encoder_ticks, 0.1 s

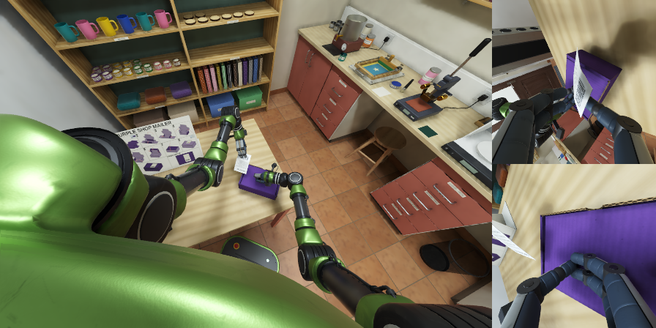R joints -21 9 69 78 -68 71, 494 116 885, 13 57 -81, 18 -82 -55, 0, tips 0 -5 142, 12 4 146, -12 1 143. L joints 11 31 61 19 -94 -169, 562 229 977, -58 -48 -66, 73 6 -68, 23, tips 0 21 146, 12 -19 146, -12 -19 147. Torso joints 758. Base. Camera 95 26 1747, 46 19 -86, 38 -93 0
1811,2153,2830,2934,1277,2851,0,0,-5,142,12,4,146,-12,1,143,2175,2401,2743,2266,977,128,23,0,21,146,12,-19,146,-12,-19,147,758,0,0,2048

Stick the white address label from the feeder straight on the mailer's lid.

1810,2150,2843,2929,1275,2862,0,0,-6,143,12,5,145,-12,7,146,2175,2403,2741,2266,977,128,23,0,21,146,12,-19,146,-12,-19,147,757,0,0,2048
